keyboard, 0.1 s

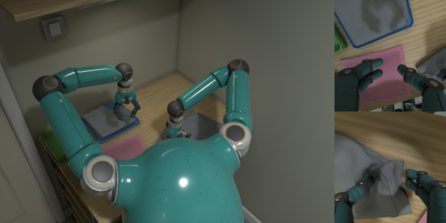R 76 996 862, 4 100 4, -57 6 -82, 58, tips 0 -38 146, 12 37 147, -12 37 147. L -143 861 909, 0 100 0, 96 0 27, 26, tips 0 22 145, 12 -21 146, -12 -21 146. Base. Camera 1820, 3 67 74, 100 -4 0

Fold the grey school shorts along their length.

R> f2 L> x1
